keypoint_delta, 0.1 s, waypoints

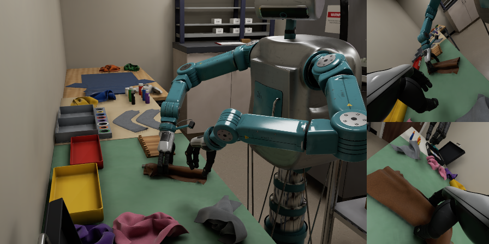R -61 574 1221, 0 100 -2, -25 -1 -97, 55, tips 16 11 124, 21 80 126, 5 82 125. L 48 460 979, -10 98 15, 57 18 -80, 30, tips 15 -24 124, 21 -69 125, 4 -69 125. Base. Camera 589, 0 31 95, 100 0 0

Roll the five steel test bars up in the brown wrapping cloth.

R498505496497500481497500513t499516499i500493499m500496500 L499499495497499503501501495t500501500i500499500m500499499 B500500500
